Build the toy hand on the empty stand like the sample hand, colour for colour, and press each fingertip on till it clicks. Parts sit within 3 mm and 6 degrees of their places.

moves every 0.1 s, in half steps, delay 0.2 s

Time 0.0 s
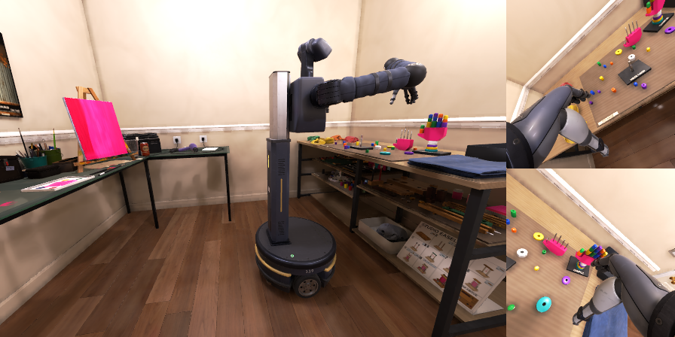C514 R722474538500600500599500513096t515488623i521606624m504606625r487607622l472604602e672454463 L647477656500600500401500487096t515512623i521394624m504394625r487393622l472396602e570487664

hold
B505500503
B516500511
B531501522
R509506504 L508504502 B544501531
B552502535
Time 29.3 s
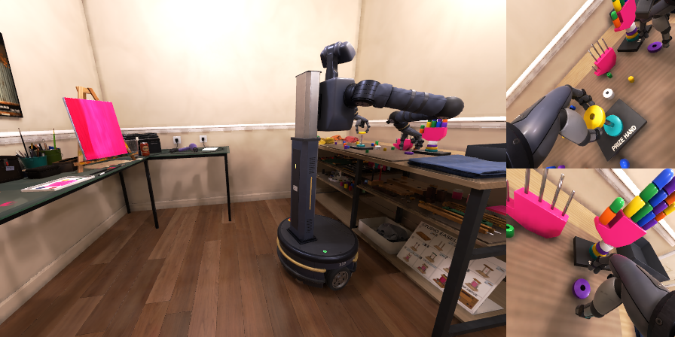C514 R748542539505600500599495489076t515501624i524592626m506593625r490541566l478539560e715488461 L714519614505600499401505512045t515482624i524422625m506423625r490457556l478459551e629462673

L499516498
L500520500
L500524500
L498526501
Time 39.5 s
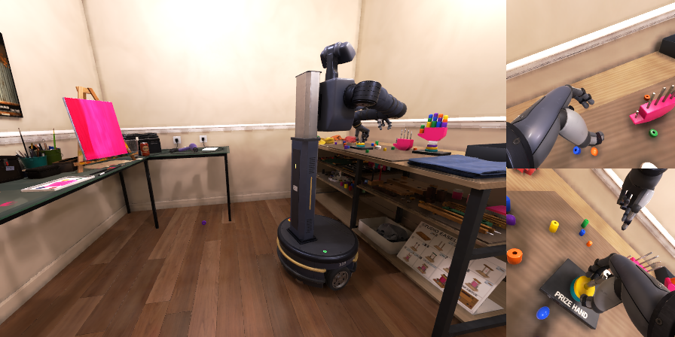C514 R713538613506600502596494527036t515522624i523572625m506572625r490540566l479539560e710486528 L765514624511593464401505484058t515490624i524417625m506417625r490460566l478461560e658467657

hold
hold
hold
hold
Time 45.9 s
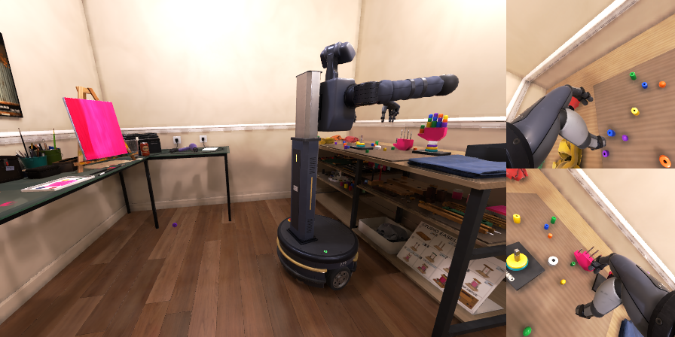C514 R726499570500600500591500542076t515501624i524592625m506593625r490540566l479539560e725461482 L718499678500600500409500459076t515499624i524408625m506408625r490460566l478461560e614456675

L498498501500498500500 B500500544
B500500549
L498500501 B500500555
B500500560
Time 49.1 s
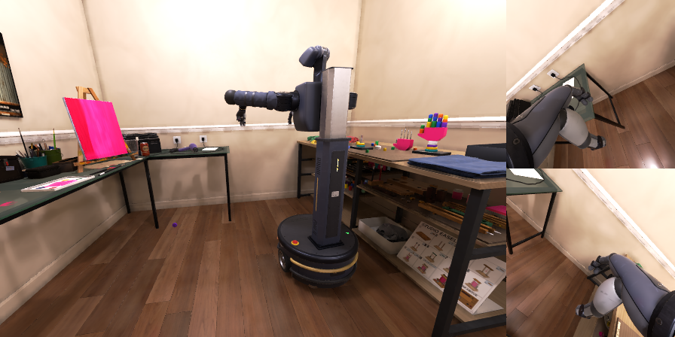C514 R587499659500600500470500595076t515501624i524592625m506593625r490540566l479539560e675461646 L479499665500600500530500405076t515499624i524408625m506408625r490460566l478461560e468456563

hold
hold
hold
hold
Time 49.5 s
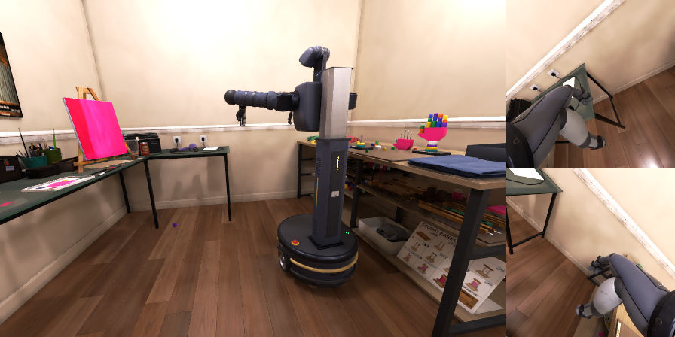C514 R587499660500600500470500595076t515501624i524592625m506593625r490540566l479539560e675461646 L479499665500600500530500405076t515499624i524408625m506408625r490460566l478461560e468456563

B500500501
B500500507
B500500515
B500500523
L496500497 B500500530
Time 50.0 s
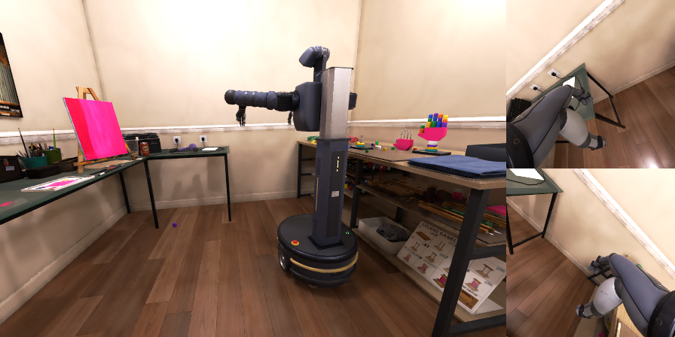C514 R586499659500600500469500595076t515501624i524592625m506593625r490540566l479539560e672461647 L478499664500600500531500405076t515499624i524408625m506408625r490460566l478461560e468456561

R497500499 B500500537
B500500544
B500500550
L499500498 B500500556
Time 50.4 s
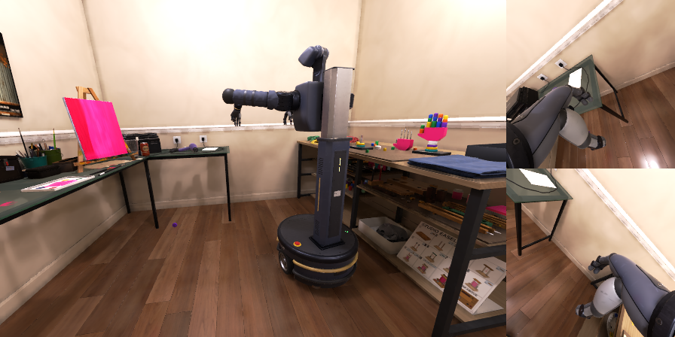C514 R573499657500600500460500591076t515501624i524592625m506593625r490540566l479539560e659461654 L465499650500600500541500409076t515499624i524408625m506408625r490460566l478461560e466456545

R499498498 B500500561
B501500566
L499500498 B501500571
L499500498 B500500575
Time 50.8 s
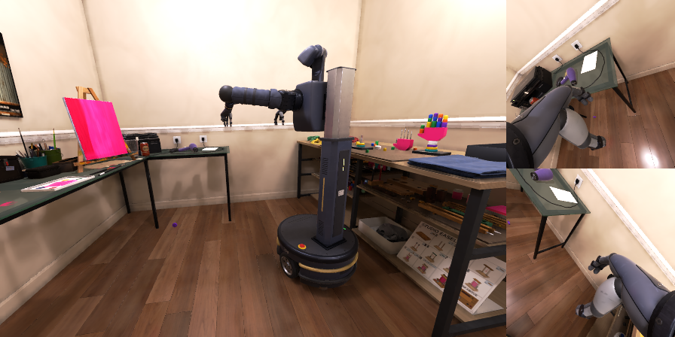C514 R552499649500600500444500583076t515501624i524592625m506593625r490540566l479539560e636461662 L447499623500600500556500417076t515499624i524408625m506408625r490460566l478461560e467456519

R499500498 B500500577
B501500579
B501500581
B500500582
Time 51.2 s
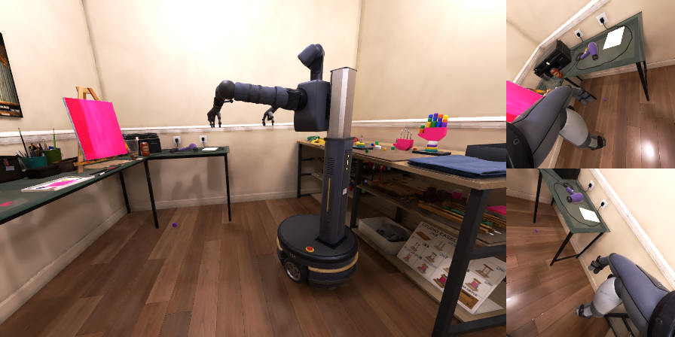C514 R527499633500600500426500567076t515501624i524592625m506593625r490540566l479539560e605461666 L431499584500600500574500433076t515499624i524408625m506408625r490460566l478461560e475456486

B500500581
B501500580
B501500579
B500500577
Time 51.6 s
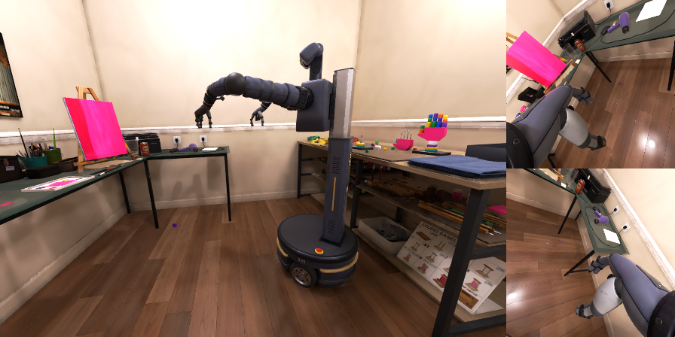C514 R505499610500600500412500547076t515501624i524592625m506593625r490540566l479539560e573461661 L424499538500600500588500453076t515499624i524408625m506408625r490460566l478461560e491456455

B500500573
B500500569
B501500565
R501500502 B501500560
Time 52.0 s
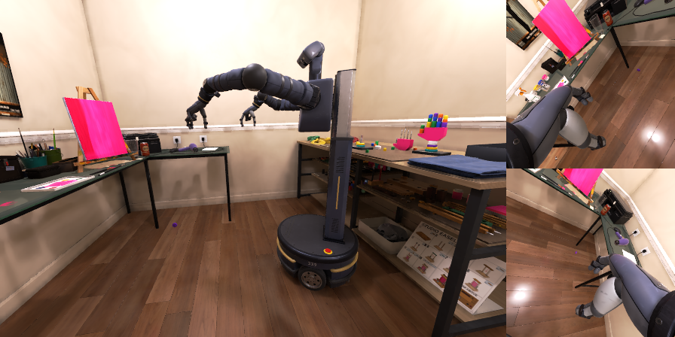C514 R490499585500600500403500525076t515501624i524592625m506593625r490540566l479539560e545461651 L429499496500600500597500475076t515499624i524408625m506408625r490460566l478461560e513456431

B500500555
B500500549
L501498502 B500500542
R501500502 B500500534
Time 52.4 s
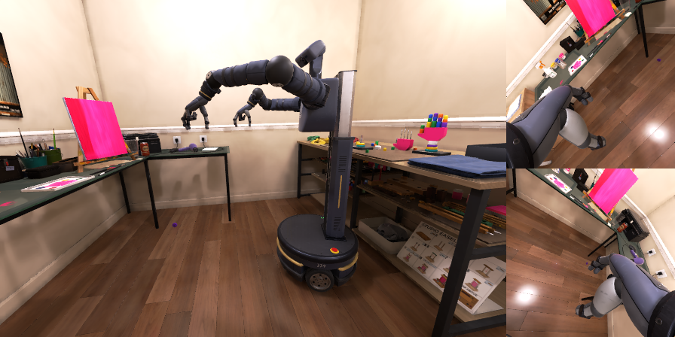C514 R483499563500600500400500507076t515501624i524592625m506593625r490540566l479539560e526461638 L438499465500600500600500493076t515499624i524408625m506408625r490460566l478461560e532456416

R500500504 L500500504 B501500527
B501499520
L499500503 B500499513
R501500502 L499500503
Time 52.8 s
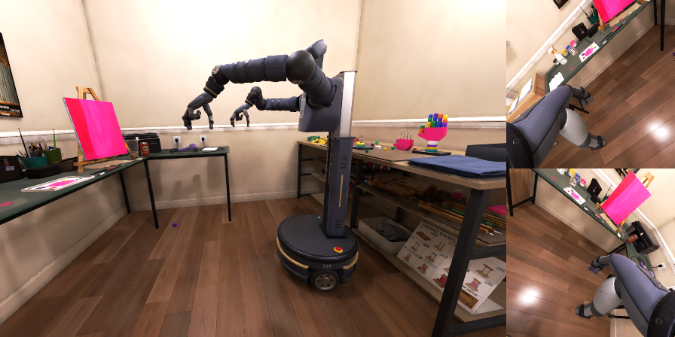C514 R481499551500600500400500497076t515501624i524592625m506593625r490540566l479539560e517461631 L446499449500600500600500503076t515499624i524408625m506408625r490460566l478461560e543456410

hold
hold
hold
hold
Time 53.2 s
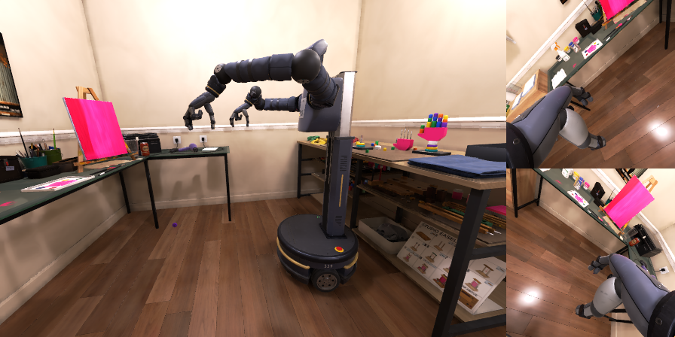C514 R481499549500600500400500496076t515501624i524592625m506593625r490540566l479539560e517461631 L448499447500600500600500505076t515499624i524408625m506408625r490460566l478461560e544456410

hold
B500500500
R500504500 L500502500
R500510500e500510500 L500508500e500510500
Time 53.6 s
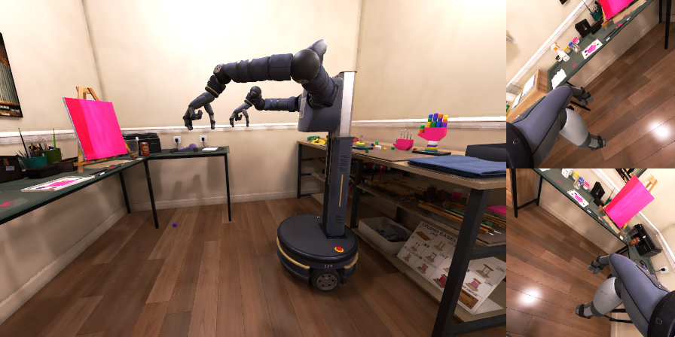C514 R481499549500600500400500496076t515501624i524592625m506593625r490540566l479539560e517461631 L448499447500600500600500504076t515499624i524408625m506408625r490460566l478461560e543456410

R500516500e500516500 L500516500e500518500
R500520500e500522500 L500522500e500524500
R500526500e500528500 L500528500e500528500
R501534502e500534500 L501534502e500534500
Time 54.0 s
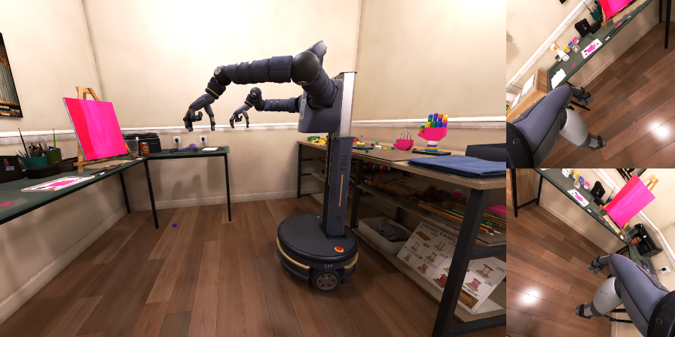C514 R481502549500600500400500496076t515501624i524592625m506593625r490540566l479539560e517465631 L447502447500600500600500504076t515499624i524408625m506408625r490460566l478461560e543459410

R500540500e500538500 L500538500e500536500
R500544500e500542500 L500544500e500540500
R500550500e500546500 L500550500e500544500
R500546500e500546500 L500548500e500546500
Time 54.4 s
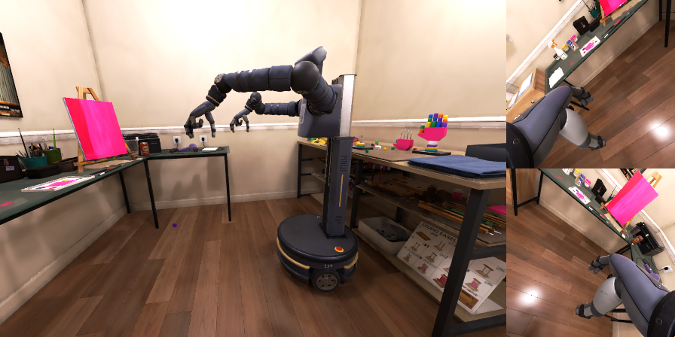C514 R481510550500600500400500496076t515501624i524592625m506593625r490540566l479539560e517473631 L447510447500600500600500504076t515499624i524408625m506408625r490460566l478461560e543467410

R500544500e500546500 L500544500e500546500
R500544500e500544500 L500544500e500544500
R500542500e500542500 L500542500e500542500
R500540500e500540500 L500540500e500542500
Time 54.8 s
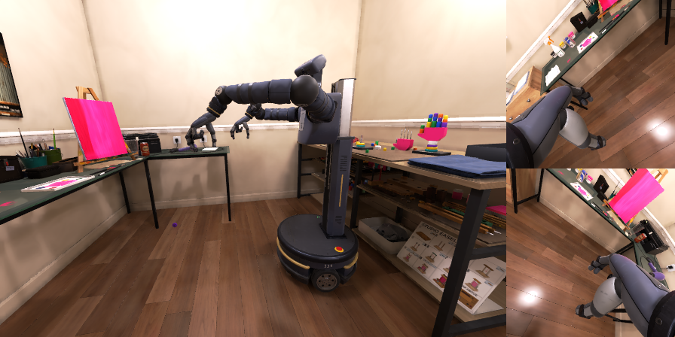C514 R481521550500600500400500496076t515501624i524592625m506593625r490540566l479539560e517484631 L447521447500600500600500504076t515499624i524408625m506408625r490460566l478461560e543478410

R500540500e500542500 L501540502e500542500
R501540502e500542500 L503540501e500542500
R501542502e500542500 L500542500e500542500
R500540500e500540500 L500540500e500540500
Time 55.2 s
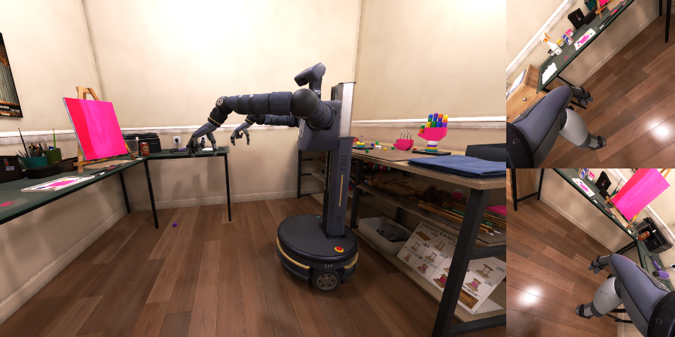C514 R481530550500600500400500496076t515501624i524592625m506593625r490540566l479539560e517493631 L448531447500600500600500504076t515499624i524408625m506408625r490460566l478461560e543487410

R500538500e500538500 L500538500e500538500
R502536499e500538500 L500536500e500538500
R502538499e500538500 L500536500e500538500
R500538500e500538500 L500536500e500538500
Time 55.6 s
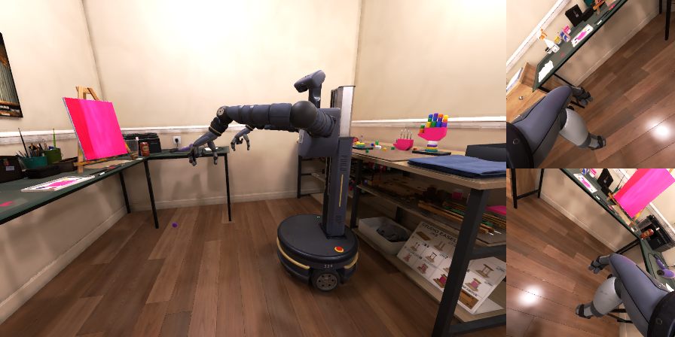C514 R481539550500600500400500496076t515501624i524592625m506593625r490540566l479539560e517502631 L447539447500600500600500504076t515499624i524408625m506408625r490460566l478461560e543496410

R500538500e500538500 L500538500e500538500
R500538500e500538500 L500538500e500538500
R500538500e500538500 L500538500e500538500
R500538500e500538500 L500538500e500538500
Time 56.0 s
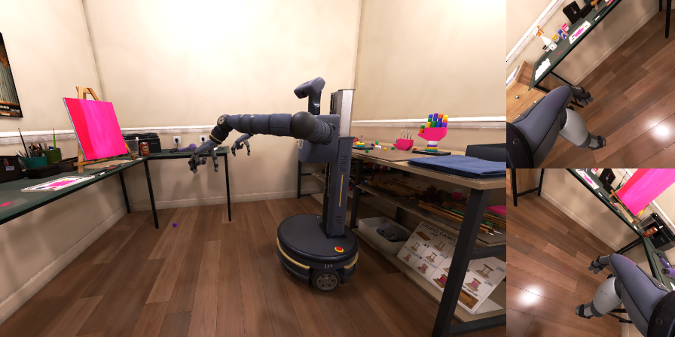C514 R481548550500600500400500496076t515501624i524592625m506593625r490540566l479539560e517510631 L447548447500600500600500504076t515499624i524408625m506408625r490460566l478461560e543504410

R500538500e500538500 L500538500e500538500
R500538500e500538500 L501538502e500538500
R500538500e500538500 L501538502e500538500
R500536500e500538500 L500538500e500538500
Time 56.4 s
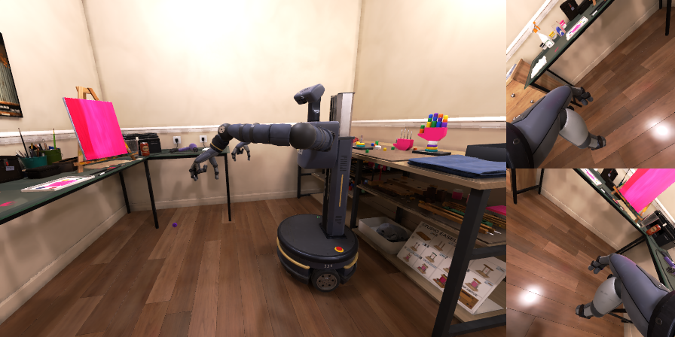C514 R481557550500600500400500496076t515501624i524592625m506593625r490540566l479539560e517519631 L447557447500600500600500504076t515499624i524408625m506408625r490460566l478461560e543513410

R500536500e500538500 L500536500e500538500
R501536502e500538500 L500536500e500538500
R501536502e500536500 L502536499e500536500
R500536500e500536500 L502536499e502536499
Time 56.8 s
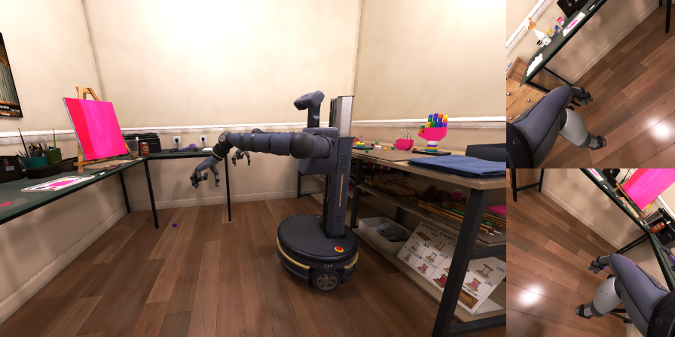C514 R481565549500600500400500496076t515501624i524592625m506593625r490540566l479539560e517528631 L447565447500600500600500504076t515499624i524408625m506408625r490460566l478461560e543521410

R500538500e500538500 L500536500e500538500
R500540500e500540500 L500538500e500540500
R500540500e500540500 L500540500e500540500
R500538500e500538500 L500540500e500540500
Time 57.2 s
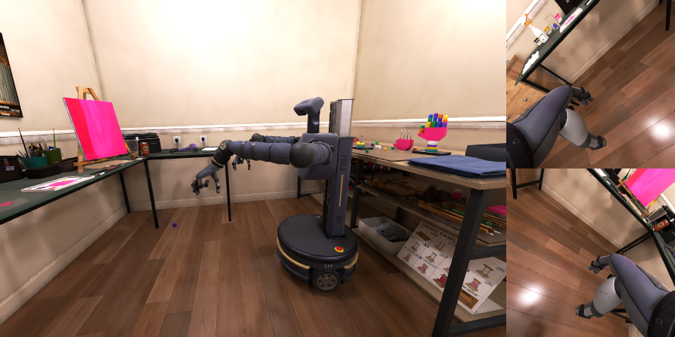C514 R481573550500600500400500496076t515501624i524592625m506593625r490540566l479539560e517536631 L448573447500600500600500504076t515499624i524408625m506408625r490460566l478461560e543530410

R500538500e500538500 L500540500e500540500
R500538500e500538500 L500536500e500538500
R500538500e500538500 L500536500e500536500
R502536499e500538500 L500536500e500536500
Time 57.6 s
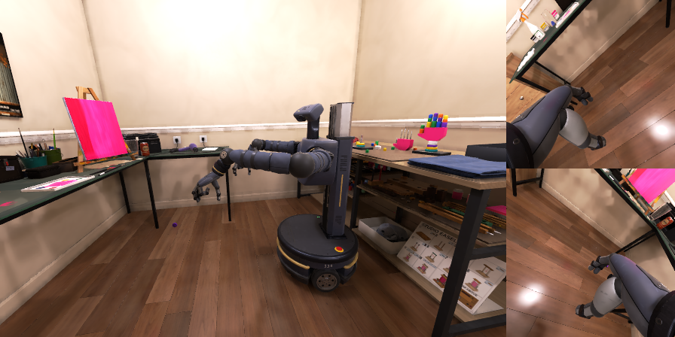C514 R481582550500600500400500496076t515501624i524592625m506593625r490540566l479539560e517545631 L447582447500600500600500504076t515499624i524408625m506408625r490460566l478461560e543539410

R502536499e500538500 L501536502e500538500
R500536500e500538500 L501536502e500538500
R500536500e500538500 L500538500e500538500
R500534500e500536500 L500536500e500538500
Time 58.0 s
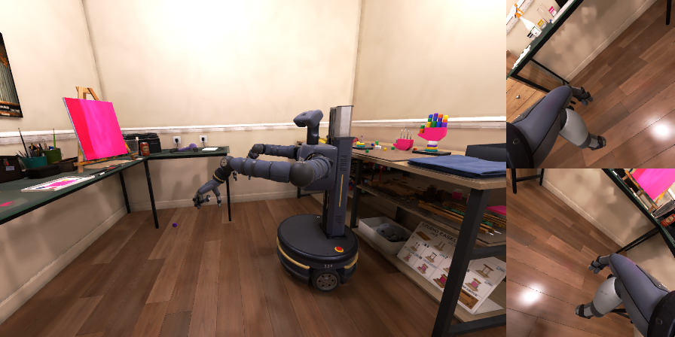C514 R481590549500600500400500496076t515501624i524592625m506593625r490540566l479539560e517553631 L448590447500600500600500504076t515499624i524408625m506408625r490460566l478461560e543547410

R500530500e500532500 L500528500e500536500
R501522502e500526500 L500522500e501528502
R501516502e499518503 L500516500e501516502
R500510500 L500508500e500510500
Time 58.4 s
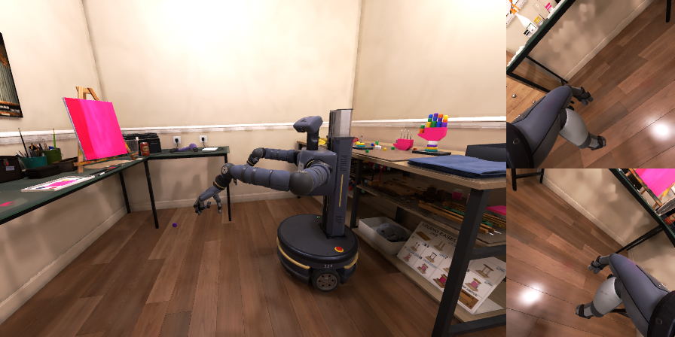C514 R481598549500600500400500496076t515501624i524592625m506593625r490540566l479539560e517560631 L447597447500600500600500504076t515499624i524408625m506408625r490460566l478461560e543554410

R500504500
hold
hold
L500502500
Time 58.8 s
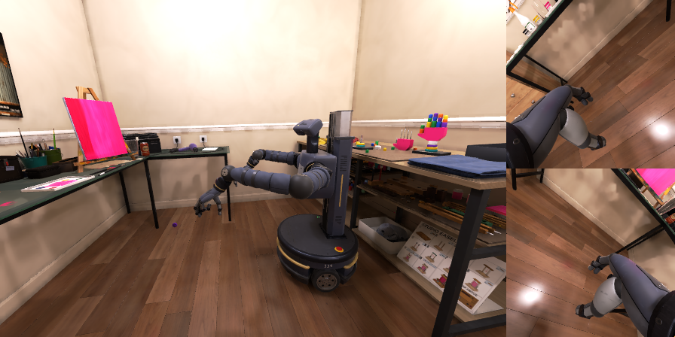C514 R481599550500600500400500496076t515501624i524592625m506593625r490540566l479539560e517561631 L447599447500600500600500504076t515499624i524408625m506408625r490460566l478461560e543556410

R500508500 L500508500
R500518500e500518500 L500518500e500518500
R500528500e500530500 L502528499e500532500
R500536500e500538500 L500538500e500540500
R500542500e500542500 L500542500e500542500
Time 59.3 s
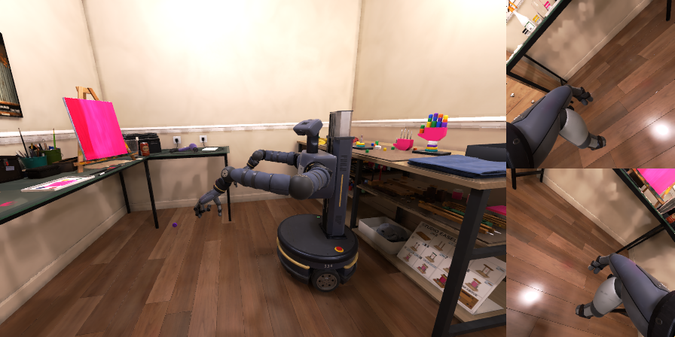C514 R481602550500600500400500496076t515501624i524592625m506593625r490540566l479539560e517565631 L447602447500600500600500504076t515499624i524408625m506408625r490460566l478461560e543559410

R500552500e500548500 L500552500e500546500
R500554500e500550500 L500554500e500546500
R500548500e500546500 L501548502e500546500
R500546500e500546500 L501544502e500546500
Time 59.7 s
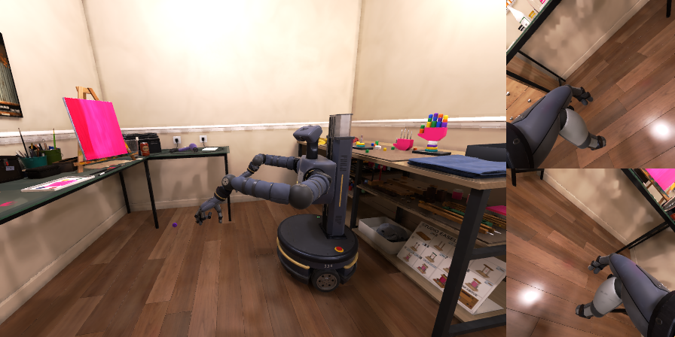C514 R481612550500600500400500496076t515501624i524592625m506593625r490540566l479539560e517576631 L447613447500600500600500504076t515499624i524408625m506408625r490460566l478461560e543569410

R500544500e500544500 L500544500e500544500
R500542500e500542500 L500544500e500542500
R500542500e500542500 L500542500e500542500
R500542500e500544500 L500542500e500544500
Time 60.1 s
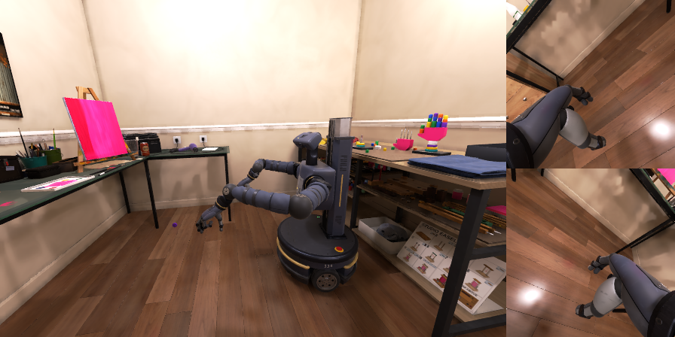C514 R481623550500600500400500496076t515501624i524592625m506593625r490540566l479539560e517585631 L447623447500600500600500504076t515499624i524408625m506408625r490460566l478461560e543579410

R500542500e500544500 L500542500e500544500
R500542500e500542500 L500542500e500544500
R500542500e500542500 L500540500e500542500
R500540500e500542500 L500540500e500542500
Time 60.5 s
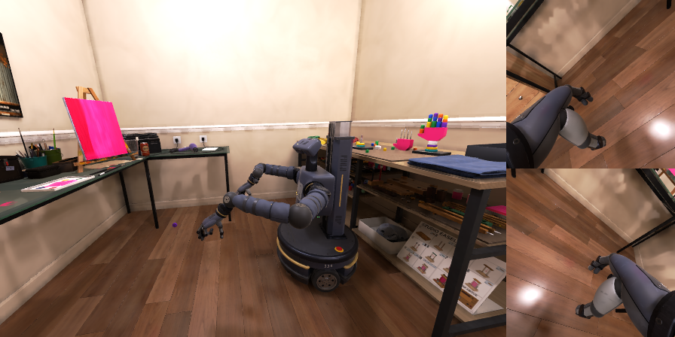C514 R481632550500600500400500496076t515501624i524592625m506593625r490540566l479539560e517595631 L447632447500600500600500504076t515499624i524408625m506408625r490460566l478461560e543589410

R500542500e500542500 L500542500e500542500
R500542500e500542500 L500542500e500542500
R500542500e500542500 L500542500e500542500
R503540501e500542500 L500540500e500542500
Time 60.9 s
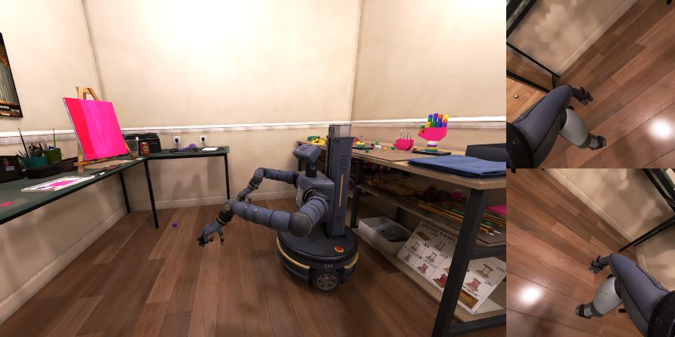C514 R481642550500600500400500496076t515501624i524592625m506593625r490540566l479539560e517605631 L447642447500600500600500504076t515499624i524408625m506408625r490460566l478461560e543598410

R502540499e500540500 L500540500e500540500
R500536500e500538500 L500536500e500538500
R500528500e500532500 L500528500e500536500
R500518500e500522500 L502518499e500526500
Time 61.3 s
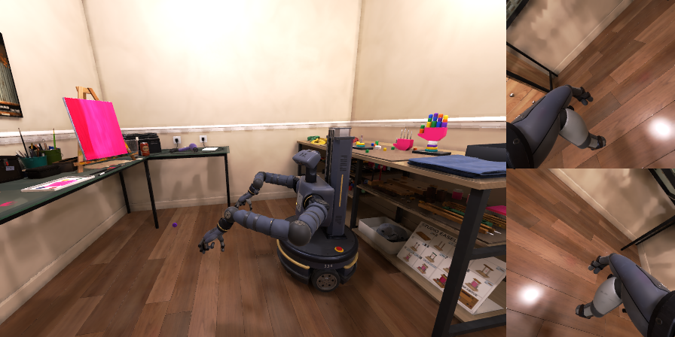C514 R481651549500600500400500496076t515501624i524592625m506593625r490540566l479539560e517613631 L447651447500600500600500504076t515499624i524408625m506408625r490460566l478461560e543607410

R500508500
hold
hold
L500504500
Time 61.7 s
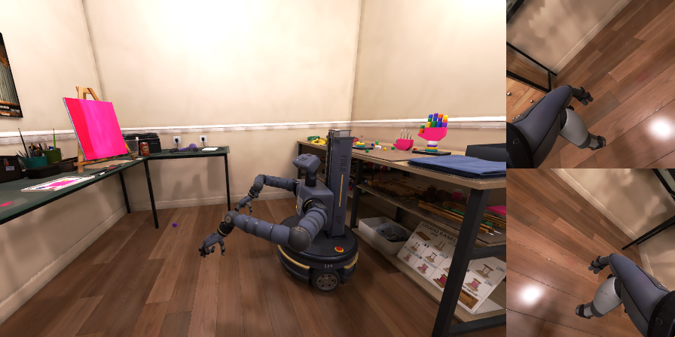C514 R481654549500600500400500496076t515501624i524592625m506593625r490540566l479539560e517616631 L448654447500600500600500504076t515499624i524408625m506408625r490460566l478461560e543611410

hold
hold
B503500500
B508500500
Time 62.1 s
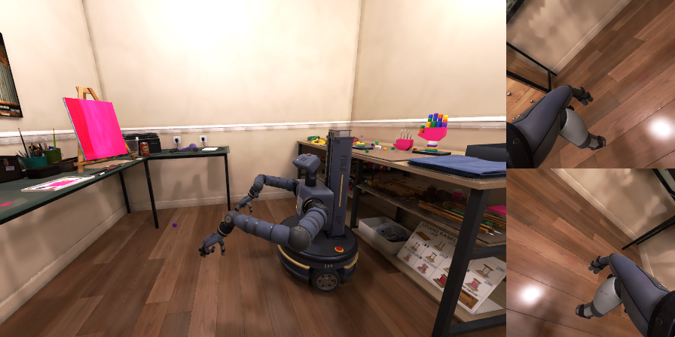C514 R481654549500600500400500496076t515501624i524592625m506593625r490540566l479539560e517616631 L448654447500600500600500504076t515499624i524408625m506408625r490460566l478461560e543611410

B514500500
B521500501
B527500501
B532500501
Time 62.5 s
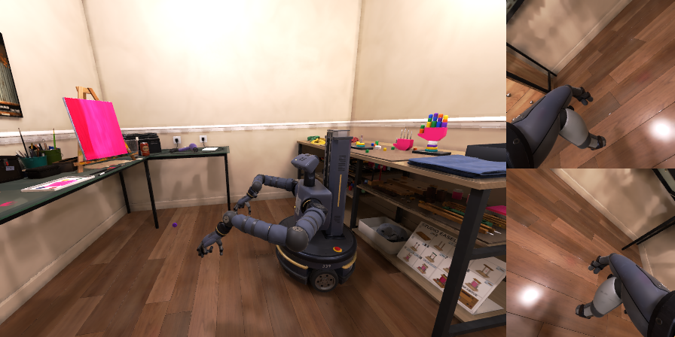C514 R477654550500600500400500496076t515501624i524592625m506593625r490540566l479539560e511616631 L443654447500600500600500504076t515499624i524408625m506408625r490460566l478461560e537611410

B537500501
B543500501
B548500501
B552500501
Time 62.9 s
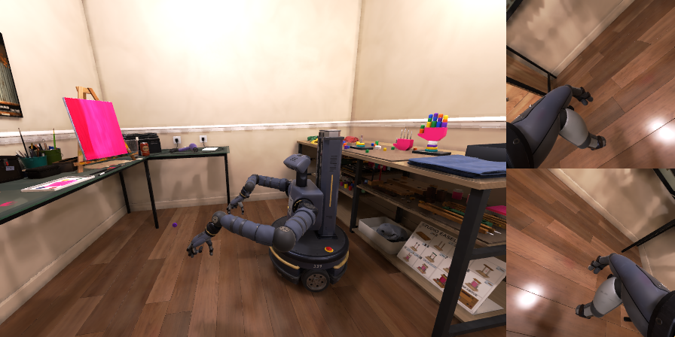C514 R461654550500600500400500496076t515501624i524592625m506593625r490540566l479539560e494616631 L428654447500600500600500504076t515499624i524408625m506408625r490460566l478461560e521611411

B556500501
B560500501
B564500501
B566500500
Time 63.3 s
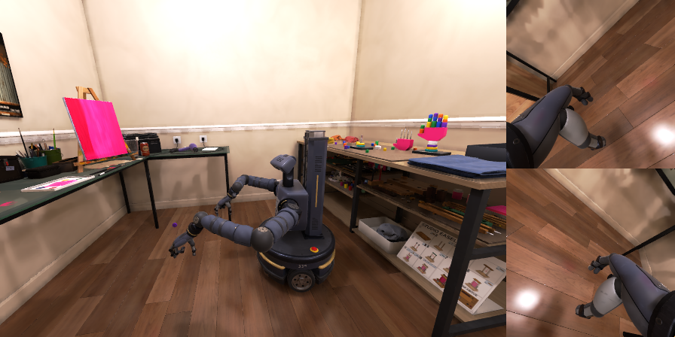C514 R437654550500600500400500495076t515501624i524592625m506593625r490540566l479539560e469616632 L404654448500600500600500505076t515499624i524408625m506408625r490460566l478461560e497611411

B568500500
B570500501
B571500501
B571500500
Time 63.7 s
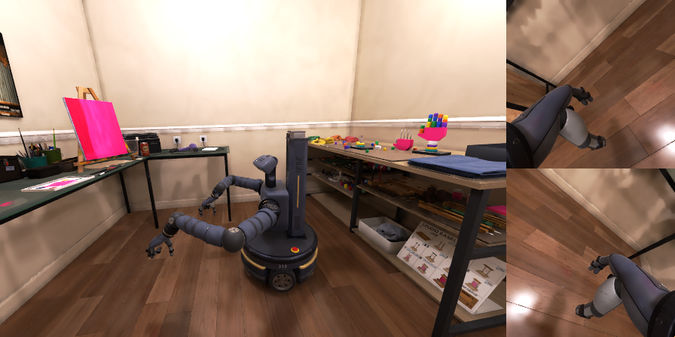C514 R408654551500600500400500495076t515501624i524592625m506593625r490540566l479539560e439616632 L374654448500600500600500505076t515499624i524408625m506408625r490460566l478461560e467611412

B571500500
B571500501
B571500501
B569500501
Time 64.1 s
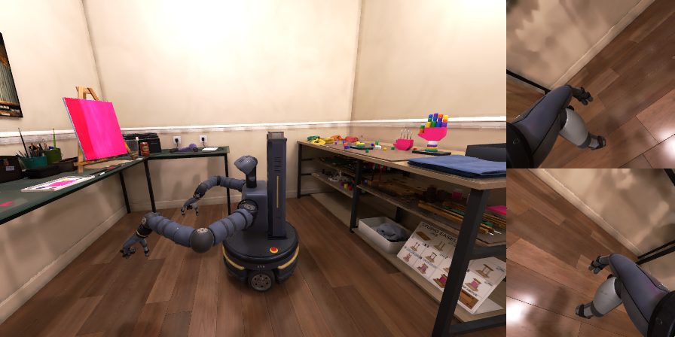C514 R376654551500600500400500495076t515501624i524592625m506593625r490540566l479539560e407616633 L343654448500600500600500505076t515499624i524408625m506408625r490460566l478461560e435611412

B567500501
B564500500
B561500500
B557500500
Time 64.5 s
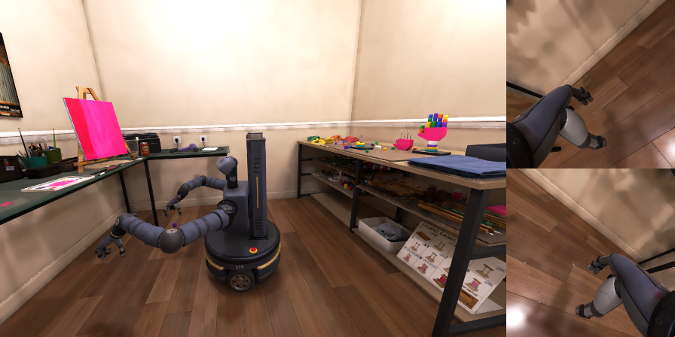C514 R345654552500600500400500495076t515501624i524592625m506593625r490540566l479539560e376616633 L312654449500600500600500505076t515499624i524408625m506408625r490460566l478461560e405611413

B553500501
B549500501
B545500500
B540500500
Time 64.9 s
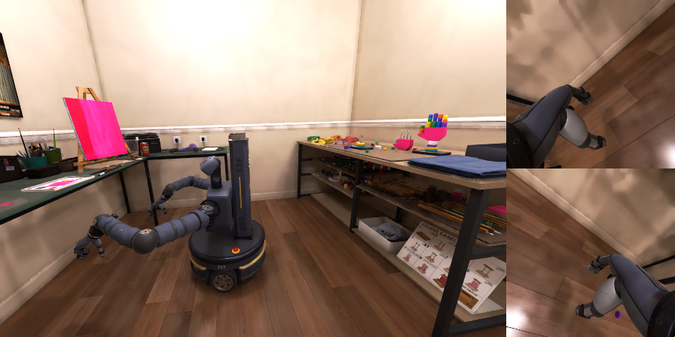C514 R320654552500600500400500495076t515501624i524592625m506593625r490540566l479539560e352616633 L288654449500600500600500505076t515499624i524408625m506408625r490460566l478461560e381611413

B534500500
B528500500
B522500500
B516500500
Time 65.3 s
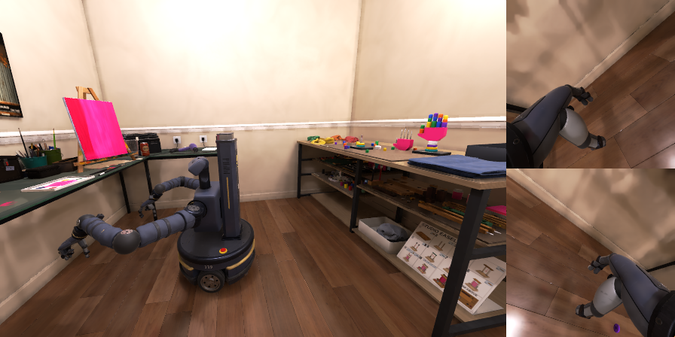C514 R303654552500600500400500495076t515501624i524592625m506593625r490540566l479539560e337616634 L271654449500600500600500505076t515499624i524408625m506408625r490460566l478461560e365611413

B510500500
B505500500
hold
hold
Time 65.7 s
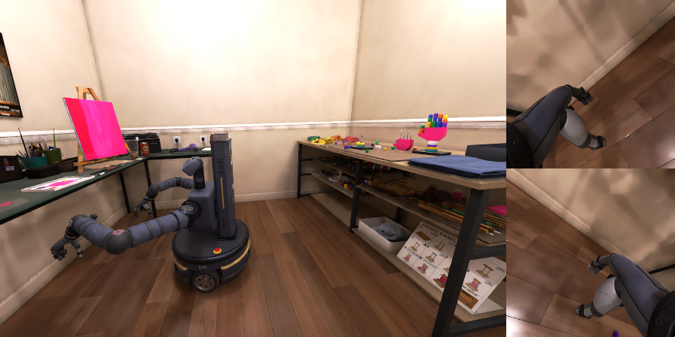C514 R297654552500600500400500495076t515501624i524592625m506593625r490540566l479539560e331616634 L264654449500600500600500505076t515499624i524408625m506408625r490460566l478461560e361611413

R500510521500502500500
R498524544500504500500
R499536566500512500500
R498542581500522500500
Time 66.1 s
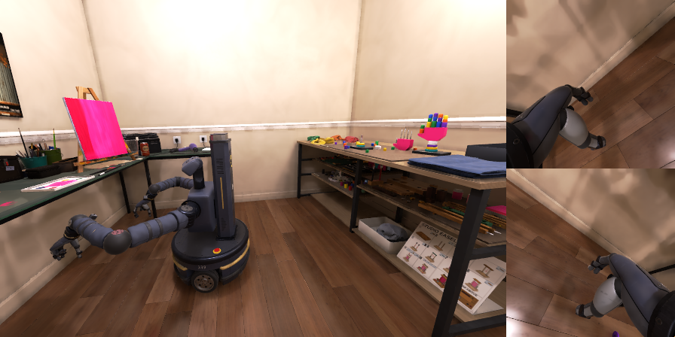C514 R297656555500600500400500496076t515501624i524592625m506593625r490540566l479539560e334618638 L264654449500600500600500506076t515499624i524408625m506408625r490460566l478461560e361611413

R498546585501530502500
R498546585501534502500e536514546
R497544583501536502500e535514540 Le500504500
R499542582502536499500e534522534
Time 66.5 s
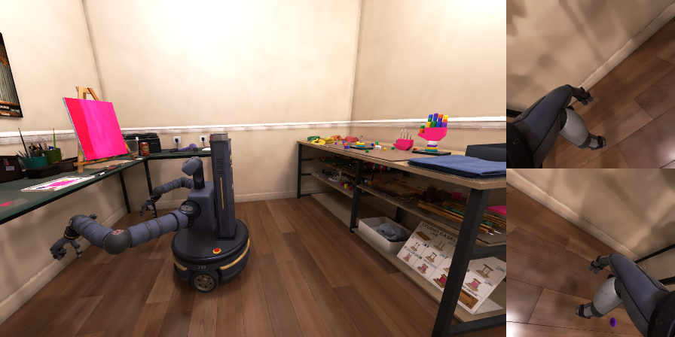C514 R296665573499600500401499514076t515501624i524592625m506593625r490540566l479539560e342623650 L264654449500600500600500505076t515499624i524408625m506408625r490460566l478461560e361611413

R499544582502534499500e535520531
R497546583501534502500e538518532
R497546583503534501500e533514528
R498544581503534501500 L502498499
